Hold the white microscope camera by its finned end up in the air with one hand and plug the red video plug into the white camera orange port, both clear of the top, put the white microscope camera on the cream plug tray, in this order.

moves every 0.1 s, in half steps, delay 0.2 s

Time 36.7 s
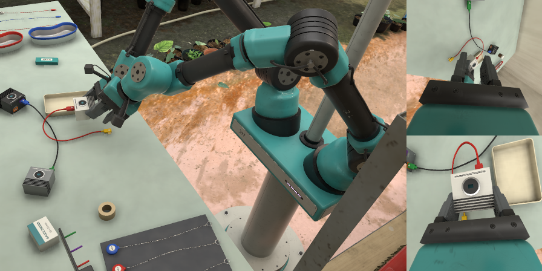C544 R439723494430567475467500594064 L458688449438578504424439519030

R465502572
R465512572
R467522566
R480534543
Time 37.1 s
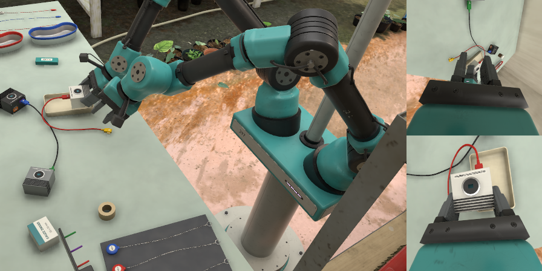C544 R431724509430566474466501594064 L458688449438578504424439519030

R492544519
R499536504
R500526503
R500518500
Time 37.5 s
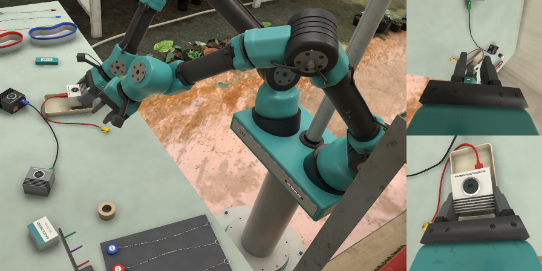C544 R427732517430566474466500594064 L458688449438578504423439519030

R501516498
R501508498
hold
hold
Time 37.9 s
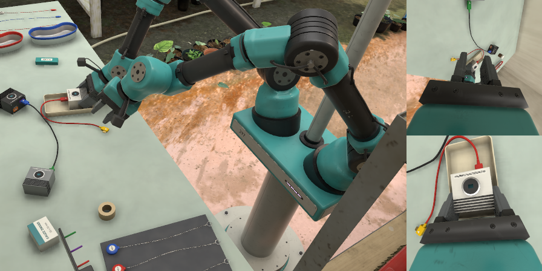C544 R427735517430566474466501594064 L458688449438578504423439519030

hold
R501502498500500500510
R500502500500500500504
hold
R500500500
R501496498
